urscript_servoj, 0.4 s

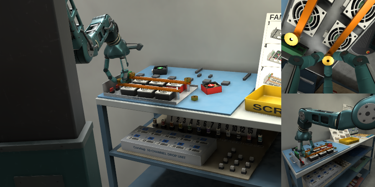R joints 7 21 81 -11 -64 -163, 561 -79 952, 0 1 -100, -92 39 0, 24, tips 0 -20 153, 18 10 152, -18 10 153. Torso joints 834. Base. Camera -938 -363 1444, 93 13 -35, 10 -99 -11
servoj([0.1257, 0.3711, 1.4090, -0.1887, -1.1099, -2.8446])
rq_move(213)
set_thumb([0.000, -0.020, 0.153])
set_index([0.018, 0.010, 0.152])
set_middle([-0.018, 0.010, 0.153])
set_torso([0.834])
set_base([0.000, 0.000, 0.0000])

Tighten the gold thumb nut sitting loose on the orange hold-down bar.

servoj([0.0638, 0.4253, 1.3203, -0.4883, -1.2571, -2.3209])
rq_move(243)
set_thumb([0.000, -0.012, 0.150])
set_index([0.011, 0.007, 0.149])
set_middle([-0.010, 0.005, 0.149])
set_base([0.000, 0.000, -0.0001])
